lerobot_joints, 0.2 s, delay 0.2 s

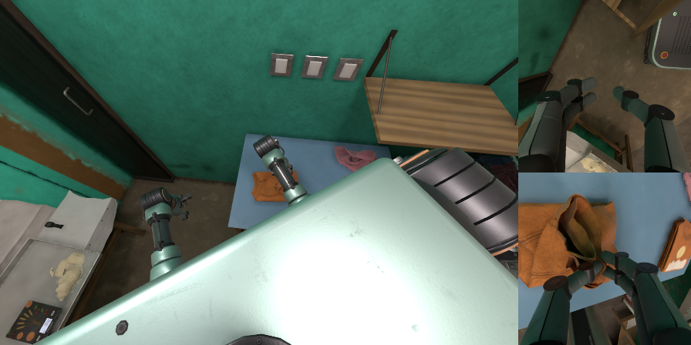R joints 2 -2 93 -24 -106 114, 383 -312 140, -20 -36 -91, -43 -80 41, 0, tips 0 -10 145, 12 3 145, -12 2 146. L joints 6 -8 79 -2 -76 0, 476 162 70, 14 -9 -99, -99 1 -14, 21, tips 0 20 145, 12 -19 147, -12 -19 147. Torso joints 926. Base. Head -28 62. Camera 110 -30 868, 41 -22 -88, -47 -88 0
{"right_j1.pos": 2.0, "right_j2.pos": -1.8, "right_j3.pos": 93.0, "right_j4.pos": -24.0, "right_j5.pos": -106.1, "right_j6.pos": 114.1, "right_grip.pos": 0, "right_thumb_x.pos": 0.0, "right_thumb_y.pos": -10.3, "right_thumb_z.pos": 144.8, "right_index_x.pos": 11.5, "right_index_y.pos": 2.8, "right_index_z.pos": 145.4, "right_middle_x.pos": -11.5, "right_middle_y.pos": 2.5, "right_middle_z.pos": 146.0, "left_j1.pos": 5.6, "left_j2.pos": -7.6, "left_j3.pos": 78.7, "left_j4.pos": -2.5, "left_j5.pos": -76.1, "left_j6.pos": -0.1, "left_grip.pos": 17, "left_thumb_x.pos": 0.0, "left_thumb_y.pos": 19.9, "left_thumb_z.pos": 145.4, "left_index_x.pos": 11.5, "left_index_y.pos": -18.6, "left_index_z.pos": 146.7, "left_middle_x.pos": -11.5, "left_middle_y.pos": -18.6, "left_middle_z.pos": 146.9, "t1.pos": 926.0, "forward.pos": 0.0, "left.pos": 0.0, "turn_left.pos": 0.0, "pan.pos": -27.9, "tilt.pos": 62.1}

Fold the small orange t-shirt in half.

{"right_j1.pos": 5.4, "right_j2.pos": -6.8, "right_j3.pos": 84.4, "right_j4.pos": -26.6, "right_j5.pos": -100.5, "right_j6.pos": 117.2, "right_grip.pos": 0, "right_thumb_x.pos": 0.0, "right_thumb_y.pos": 12.0, "right_thumb_z.pos": 132.7, "right_index_x.pos": 11.5, "right_index_y.pos": -12.4, "right_index_z.pos": 137.7, "right_middle_x.pos": -11.5, "right_middle_y.pos": -14.8, "right_middle_z.pos": 137.1, "left_j1.pos": 5.6, "left_j2.pos": -7.6, "left_j3.pos": 78.7, "left_j4.pos": -2.5, "left_j5.pos": -76.1, "left_j6.pos": -0.1, "left_grip.pos": 17, "left_thumb_x.pos": 0.0, "left_thumb_y.pos": 19.6, "left_thumb_z.pos": 146.0, "left_index_x.pos": 11.5, "left_index_y.pos": -18.8, "left_index_z.pos": 147.2, "left_middle_x.pos": -11.5, "left_middle_y.pos": -18.5, "left_middle_z.pos": 147.0, "t1.pos": 926.0, "forward.pos": 0.0, "left.pos": 0.0, "turn_left.pos": 0.0, "pan.pos": -27.7, "tilt.pos": 62.0}
